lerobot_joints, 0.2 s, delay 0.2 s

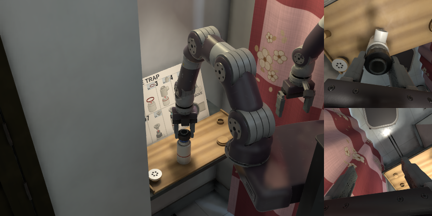R joints -29 0 22 132 0 25 29, 271 -72 332, 0 0 -100, 0 100 0, 94. L joints 14 38 39 83 0 20 157, 436 280 154, 0 0 -100, -16 -99 0, 52. Torso joints 871. Base. Camera -700 585 1182, 78 -15 -61, -21 -98 -2
{"right_j1.pos": -29.0, "right_j2.pos": 0.4, "right_j3.pos": 22.2, "right_j4.pos": 132.3, "right_j5.pos": -0.1, "right_j6.pos": 25.1, "right_j7.pos": 29.1, "right_grip.pos": 100, "left_j1.pos": 13.6, "left_j2.pos": 38.0, "left_j3.pos": 39.5, "left_j4.pos": 82.6, "left_j5.pos": 0.1, "left_j6.pos": 19.8, "left_j7.pos": 156.9, "left_grip.pos": 55, "t1.pos": 871.4, "forward.pos": 0.0, "left.pos": 0.0, "turn_left.pos": 0.0}

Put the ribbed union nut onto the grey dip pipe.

{"right_j1.pos": -29.0, "right_j2.pos": 0.5, "right_j3.pos": 22.2, "right_j4.pos": 132.2, "right_j5.pos": -0.1, "right_j6.pos": 25.1, "right_j7.pos": 29.2, "right_grip.pos": 100, "left_j1.pos": 13.7, "left_j2.pos": 41.3, "left_j3.pos": 39.8, "left_j4.pos": 80.5, "left_j5.pos": 0.2, "left_j6.pos": 18.2, "left_j7.pos": 132.1, "left_grip.pos": 40, "t1.pos": 871.3, "forward.pos": 0.0, "left.pos": 0.1, "turn_left.pos": 0.0}
